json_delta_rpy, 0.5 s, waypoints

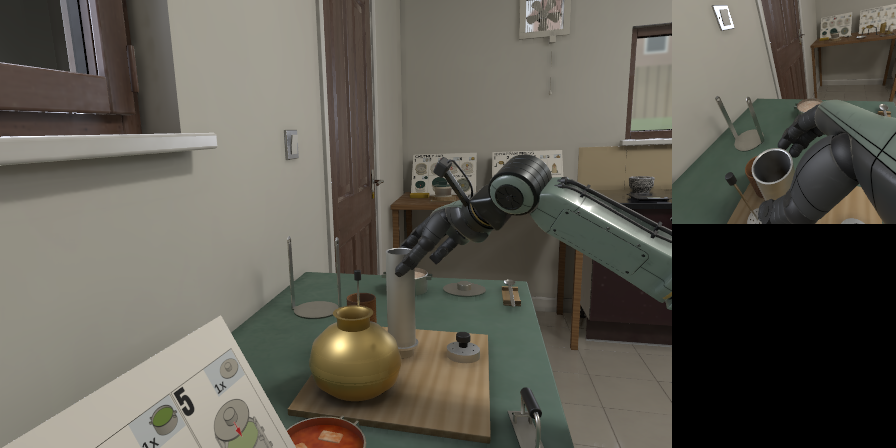R 722 -140 194, 69 14 -71, 19 -98 0, 71, tips 19 11 149, 30 100 150, 8 102 150, -13 48 80. Camera 485 672 426, 41 -89 -19, -91 -41 -5

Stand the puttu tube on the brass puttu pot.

{"arm": {"position": {"x": 4.4, "y": 1.0, "z": -5.1}, "rotation": {"roll": 0.0, "pitch": -0.2, "yaw": -0.1}, "grip": 0.41, "thumb": {"thumb_x": 0.0, "thumb_y": 5.0, "thumb_z": 0.0}, "index": {"index_x": 0.0, "index_y": -14.4, "index_z": 0.1}, "middle": {"middle_x": 0.0, "middle_y": -15.5, "middle_z": 0.0}, "ring": {"ring_x": 0.0, "ring_y": 0.0, "ring_z": 0.1}}}
